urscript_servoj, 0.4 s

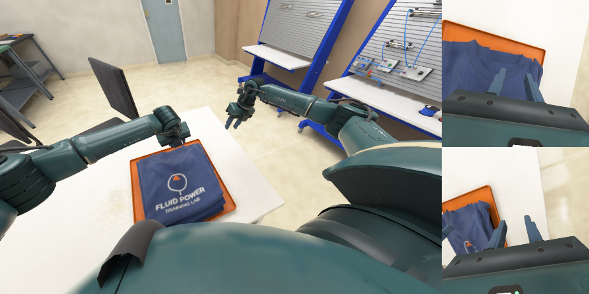R joints 65 53 -67 78 -95 71 22, 574 -313 151, 24 27 -93, 0 -96 -28, 38. L joints 79 3 -93 70 -124 71 76, 579 -58 145, 45 -7 -89, 2 -100 8, 39. Torso joints 402. Base. Camera 102 -34 581, 62 -30 -72, -43 -90 0
servoj([1.1415, 0.9167, -1.1642, 1.3547, -1.6624, 1.2388, 0.3895]) # right
rq_move(167) # right
servoj([1.3813, 0.0479, -1.6167, 1.2217, -2.1637, 1.2328, 1.3234]) # left
rq_move(164) # left
set_torso([0.402])
set_base([0.000, 0.000, 0.0000])

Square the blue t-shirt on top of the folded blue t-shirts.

servoj([1.1424, 0.9146, -1.1637, 1.3493, -1.6612, 1.2392, 0.3857]) # right
servoj([1.3422, -0.1266, -1.6268, 0.9764, -2.1843, 1.1644, 1.2841]) # left
